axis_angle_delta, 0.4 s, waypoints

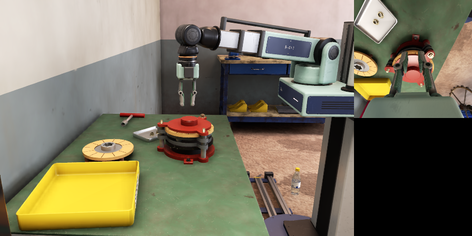R 570 257 149, 1 0 -100, -99 -14 0, 24. Base. Camera 545 1320 401, 6 -96 -28, -100 -6 0

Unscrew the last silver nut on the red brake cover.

position: -5.6 1.7 -1.2; rotation: 0.01 0.00 -1.00 37.6
base: 0.0 0.0 0.0
